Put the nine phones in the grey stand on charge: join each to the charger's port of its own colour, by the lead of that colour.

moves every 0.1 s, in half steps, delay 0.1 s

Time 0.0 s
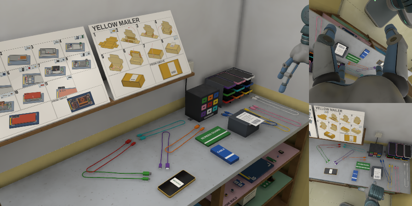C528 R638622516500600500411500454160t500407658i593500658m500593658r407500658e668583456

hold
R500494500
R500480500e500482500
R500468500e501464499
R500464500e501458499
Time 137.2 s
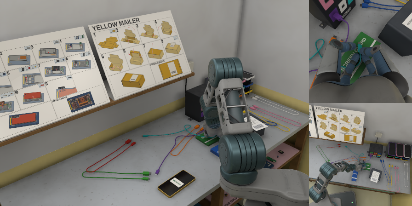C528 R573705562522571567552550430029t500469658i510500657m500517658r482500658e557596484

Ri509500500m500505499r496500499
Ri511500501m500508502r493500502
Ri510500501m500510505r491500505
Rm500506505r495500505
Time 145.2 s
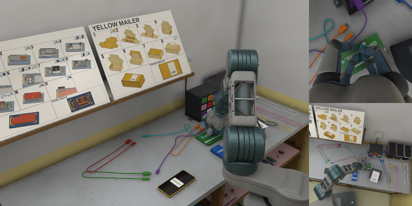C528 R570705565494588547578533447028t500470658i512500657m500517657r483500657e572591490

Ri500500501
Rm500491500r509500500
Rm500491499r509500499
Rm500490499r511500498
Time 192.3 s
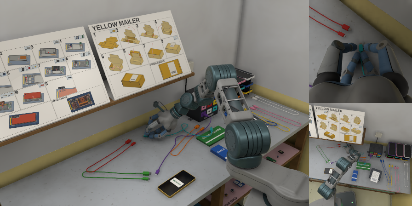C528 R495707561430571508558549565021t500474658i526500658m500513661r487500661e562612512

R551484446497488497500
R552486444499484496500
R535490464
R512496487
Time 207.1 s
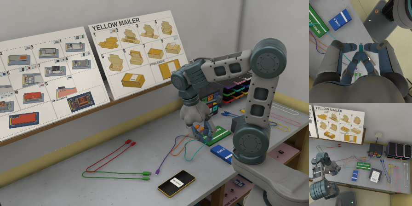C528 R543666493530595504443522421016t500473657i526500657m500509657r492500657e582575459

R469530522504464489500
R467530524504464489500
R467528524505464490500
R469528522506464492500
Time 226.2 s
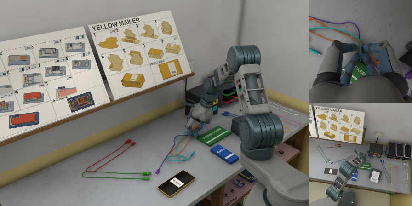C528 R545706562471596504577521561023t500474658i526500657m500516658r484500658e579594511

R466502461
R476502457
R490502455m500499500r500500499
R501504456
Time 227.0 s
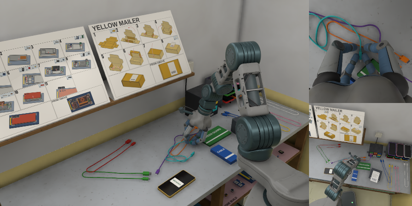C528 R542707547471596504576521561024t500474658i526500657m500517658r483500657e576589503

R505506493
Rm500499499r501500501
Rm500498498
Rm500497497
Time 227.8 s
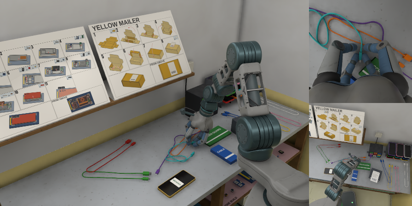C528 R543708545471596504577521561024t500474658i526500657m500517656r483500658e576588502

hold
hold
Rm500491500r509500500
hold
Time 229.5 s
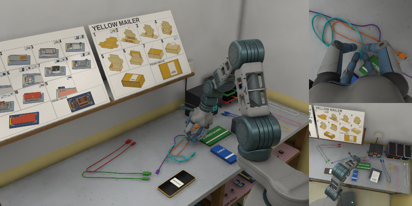C528 R543700545471596504576521561025t500474658i526500657m500518663r486500661e577585497

R480416475501500510500
R478412469499500511500
R475412469501500513500
R475412469501500513500
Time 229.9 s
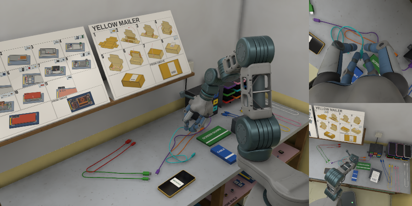C528 R539682540465594505575525561026t500474658i526500657m500519663r488500661e580578484

R476412467501500513500
R476412467501500513500
R476414470499498511500
R477416475501500510500
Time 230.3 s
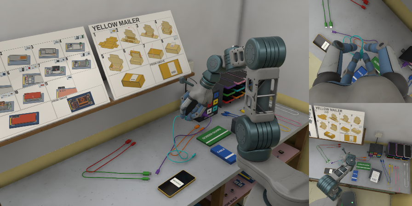C528 R533661532456589506572532561026t500474658i526500657m500519663r488500661e583575467

R480416478501500510500
R484418479501500510500
R487420485499502508500
R487424488499502508500
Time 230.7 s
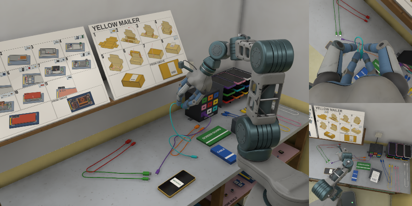C528 R529645528451587508571535562026t500474658i526500657m500519663r488500661e585575461

R486426491499502508500
R488426492499502508500
R489426491500502506500
R489428491500502506500
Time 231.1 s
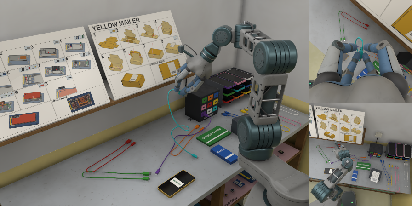C528 R526629526446584509570538560026t500474658i526500657m500519663r488500661e586575460

R489430494501502507500e518500527
R492442494500502506500e525500528
R495456494500502506500e524500524
R495476497e515500516
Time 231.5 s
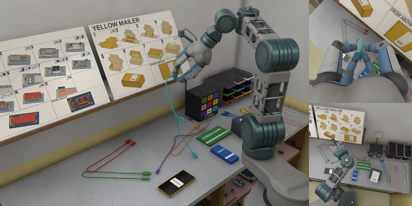C528 R524614524444582511570540559026t500474658i526500657m500519663r488500661e590575465

hold
hold
hold
hold
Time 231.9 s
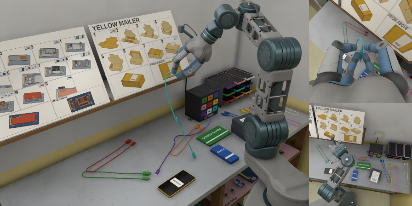C528 R523611523442581511569541559026t500474658i526500657m500519663r488500661e592575467

hold
hold
hold
hold
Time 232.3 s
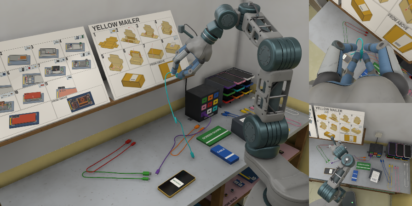C528 R524611523442581511569542559026t500474658i526500657m500519663r488500661e592575467

hold
hold
hold
hold
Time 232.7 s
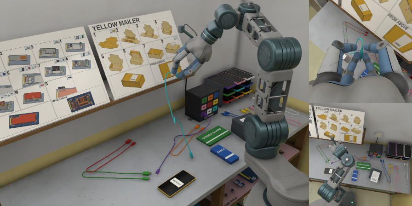C528 R523611523442581511569542559026t500474658i526500657m500519663r488500661e592575467

hold
hold
hold
R514514509500494500500
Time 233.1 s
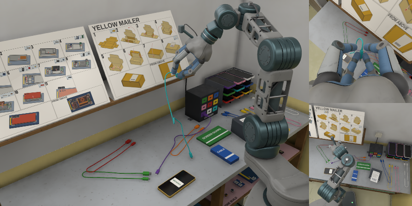C528 R523611523442581511569542559026t500474658i526500657m500519663r488500661e592575467

R529530517500488500500e524500518
R544544528500482500500e539500529
R553552533499478499500e543500539
R555558535499478499500e545502548
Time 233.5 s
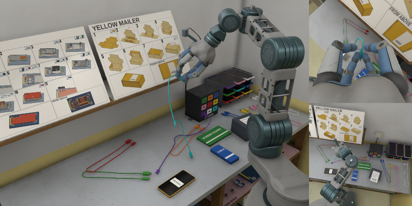C528 R529617527442581506564541564026t500474658i526500657m500519663r488500661e596575470

R556560533499476499500e542506551
R557560535500476497500e529510551
R555558535502476496500
R553558533501476492500
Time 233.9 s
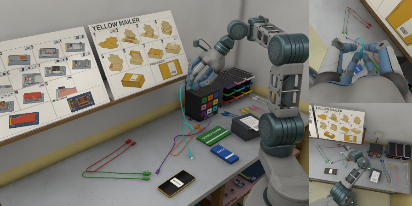C528 R541629534443582496553541574026t500474658i526500657m500519663r488500661e604576481

R555558535502474487500
R553558533505474482500
R550556533507476478500
R549552531506476476500
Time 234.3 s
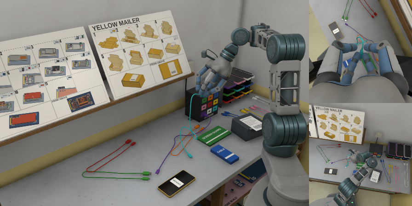C528 R553642541451586487541536584026t500474658i526500657m500519663r488500661e606580492

R549552531509476476500
R548554533511476477500
R548552527511476477500
R549552529513476478500
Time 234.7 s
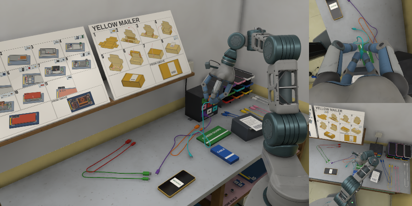C528 R564654547469594485530525592026t500474658i526500657m500519663r488500661e606582497

R549552531513476481500
R551548530512478484500
R551544530511482488500
R548540527506484492500
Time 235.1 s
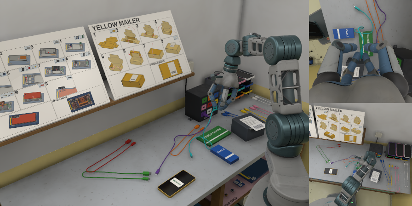C528 R575666554484598488515515598026t500474658i526500657m500519663r488500661e607582498

R545538527504486496500
R542536527503488497500
R541534525501490499500
R541532525500490500500
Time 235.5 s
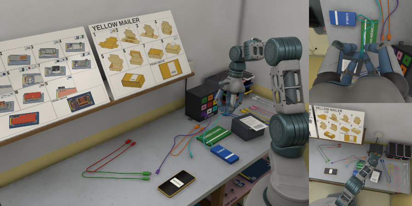C528 R585674559488599489505512599026t500474658i526500657m500519663r488500661e609585502

R539532527500490500500
R541532525500490500500
R538530522499490501500
R534526521500492503500
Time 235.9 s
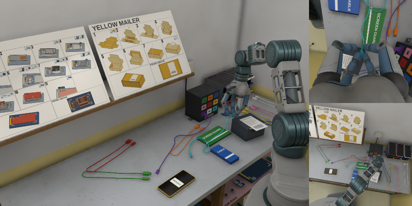C528 R594681565489599487497512599026t500474658i526500657m500519663r488500661e613590508

R527522516501494501500
R515512508500496500500
hold
hold
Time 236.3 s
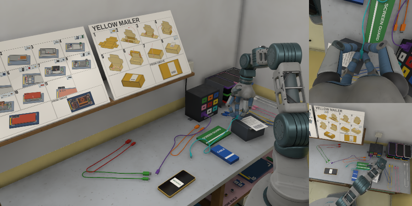C528 R599686568488598486492513599026t500474658i526500657m500519663r488500661e615593512

R500498500501500499500
hold
hold
hold
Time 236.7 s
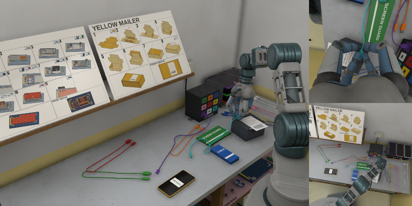C528 R599686568489598487492512599026t500474658i526500657m500519663r488500661e615593512

R511502506500490500500
R521506511500482500500
R523510511500482500500
R519512507500484500500
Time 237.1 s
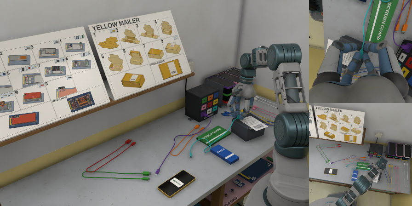C528 R602686570490598486484513598026t500474658i526500657m500519663r488500660e617595513

R510514502
R503514500
R499510499
hold
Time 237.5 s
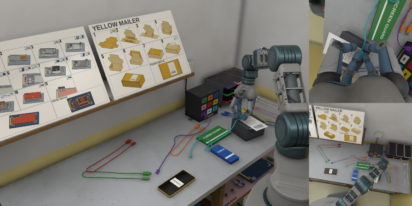C528 R604688570490598485478512597026t500474658i526500657m500519663r489500660e617596514

hold
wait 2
R500506497501500504500
R503504497506500510500
R506504495510500518500
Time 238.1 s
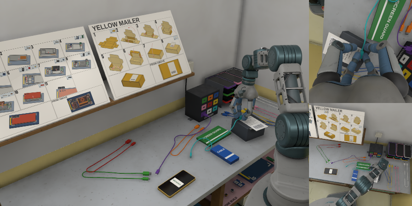C528 R604688570490599486478511597026t500474658i526500657m500519663r489500660e618595514

R507504493511500522500
R507504493514500525500
R507504493517500528500
R509506492517502528500
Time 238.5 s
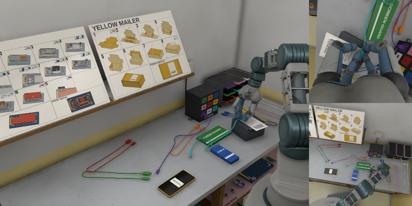C528 R605688570476597495477499597026t500474658i526500657m500519664r489500660e625593510

R509506492515502526500
R507506493511500522500
R506506495509500519500
hold
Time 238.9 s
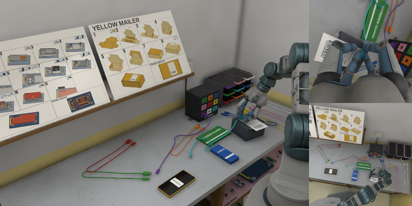C528 R606689569459591506478483596026t500474658i526500657m500520664r490500660e633592506

hold
hold
hold
Rm500499500r491500500
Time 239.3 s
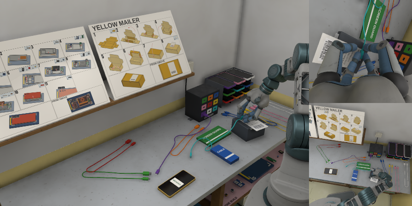C528 R606689569455589508479480596026t500474658i526500657m500520664r490500660e635592506

Rm500499500
Rm500499500r491500500
Rr491500500
Rr489500501
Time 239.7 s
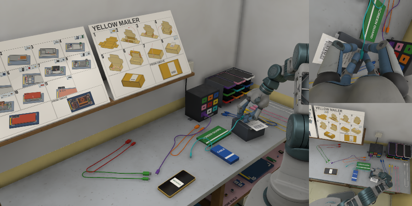C528 R606689568454589508479480596027t500475657i526500657m500521664r486500658e635592506

Rr486500503
Rr480500506
hold
Rr496500504
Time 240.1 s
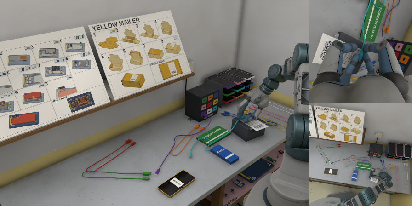C528 R606689568454589508479481596027t500475657i526500657m500520664r482500657e635592506

hold
Rr497500503
Rr493500504
Rr488500505
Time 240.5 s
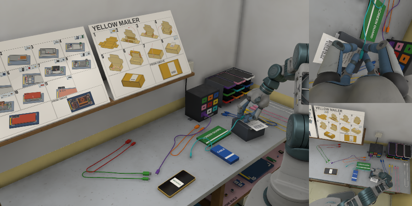C528 R607689569455589508479481596027t500475658i526500657m500520664r484500658e635592506

Rr489500504
R499502501m500499500r497500501
R499500501t500499500i501500500m500501500r499500500
R499498501t500496500i504500500m500503500r497500500
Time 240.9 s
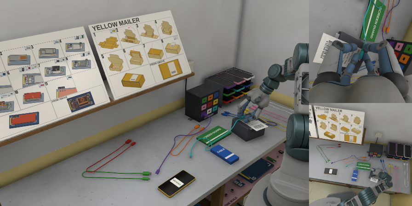C528 R607689568455589508479481596027t500475658i526500657m500521664r483500658e635592506

R500492500501500501500t500496500m500505499r495500500
R500488500t500499500i501500500
R500486500500500500500t500503500i497500500
R497484500495500494500m500503498r494500500
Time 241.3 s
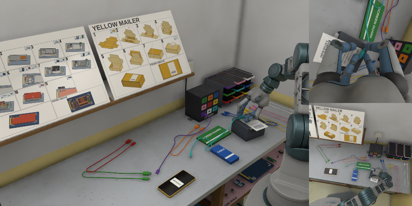C528 R607687569454588508479480596034t500471658i529500657m500525664r480500658e635592505

R497482500490500485500m500507496
R499480501484500479500m500504495
R497476503484500476500m500500496
R497476503485500474500r500500499
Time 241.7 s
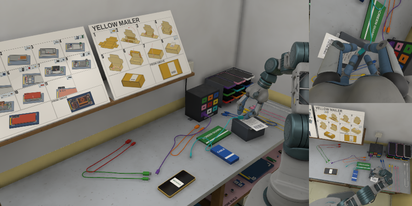C528 R607683569464593501478491597036t500474657i526500657m500530660r474500658e629590506

R496476501486500475500m500497499
R496480501487500479500m500498499
R497486500492500485500
R500494500496500493500
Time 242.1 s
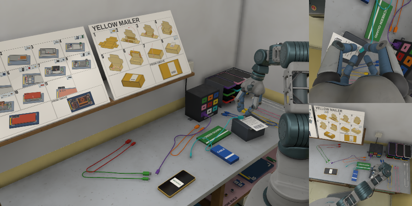C528 R606679569478597492477503597033t500474657i526500657m500527658r475500657e624590508

Rm500499500
hold
hold
R497500500499518499500e503500497
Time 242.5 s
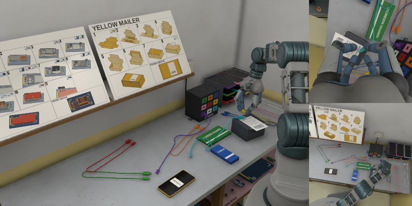C528 R607678569482598491477505597032t500475657i526500657m500526658r475500657e623591508

R496500504496538498500
R494500505496562498500
R491500508494582500500
R490500506493592501500
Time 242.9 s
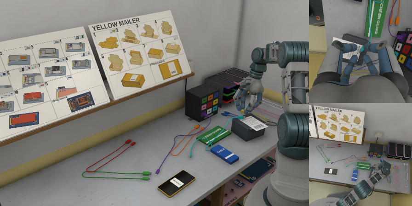C528 R606678570481598494504507600032t500475657i526500657m500526658r475500657e622590507

R491500508493596501500
R491500508494598502500
R491500508493598504500
R491500508494596505500e490486480
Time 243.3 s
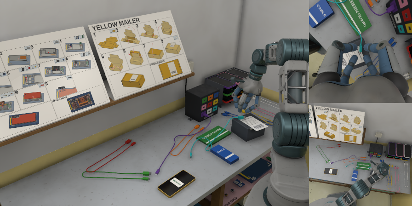C528 R604678572478598503567512573032t500475657i526500657m500526658r475500657e619587504

R490500506497596505500
R496502501501596507500
R497502497505594506500
R502504496507592505500
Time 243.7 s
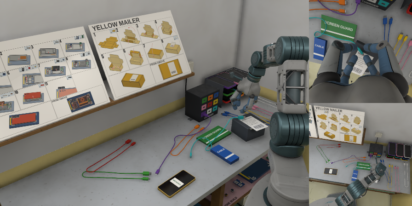C528 R602678573480597516598518512032t500475657i526500657m500526658r475500657e616583499

R502504496508592503500
R499504496510592502500
R497504497508592501500
R499504496509590498500
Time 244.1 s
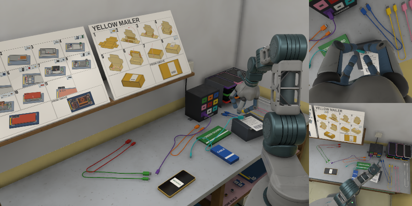C528 R603679573494595531583522448032t500474657i526500657m500526658r475500657e607579491

R499504499509582498500
R499502499506562498500
R499502499503540497500
R499500499501518499500
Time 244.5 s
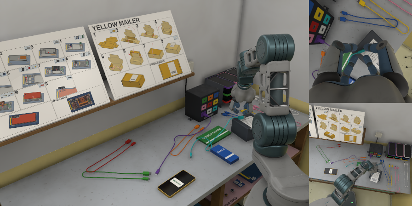C528 R603680572513593534541526413032t500475657i526500657m500526658r475500657e597579490

R499500501
Re505500503
hold
hold
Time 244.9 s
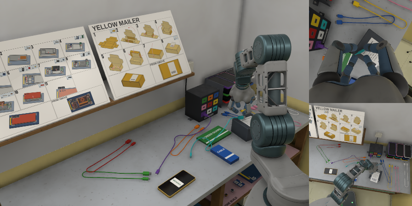C528 R603680572517593534534527410032t500475657i526500657m500526658r475500657e595579491

hold
R500500503502500509500
R501502507505500517500
R503502513506500524500
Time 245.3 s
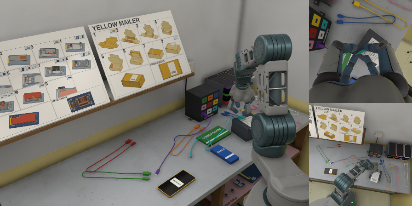C528 R603680573515593534534528410032t500475657i526500657m500526658r475500657e596579491

R500502516508498530500
R500502516508498530500
R502502511505500527500
R501508507503500519500
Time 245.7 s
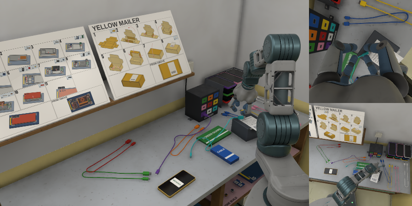C528 R603681576497592539528538412032t500475657i526500657m500526658r475500657e604579491

R501516504502500511500
R499518501
R500514500
hold
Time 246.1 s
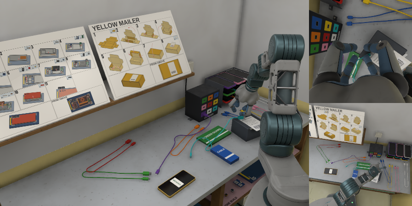C528 R602683577488591540524542412032t500475657i526500657m500526658r475500657e608580494

hold
hold
Rm500503500
Rm500503501
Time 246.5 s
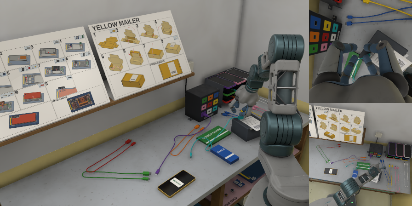C528 R602684577488591540524542412030t500475657i526500657m500524657r475500657e608580494

Rm500504501
hold
hold
hold
